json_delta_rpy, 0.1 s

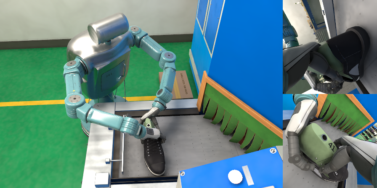R 706 -212 103, -8 6 -100, 65 76 0, 77, tips 15 1 125, 22 93 126, 4 93 125. L 672 -189 103, 69 -57 -44, 64 77 1, 90, tips 16 7 125, 20 -98 125, 4 -99 125. Camera 1135 -700 1135, -49 49 -73, 73 69 -3

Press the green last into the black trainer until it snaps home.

{"right": {"position": {"x": 0.7, "y": -0.8, "z": -1.0}, "rotation": {"roll": 0.2, "pitch": -0.1, "yaw": 0.0}, "grip": 0.81}, "left": {"grip": 0.92}}
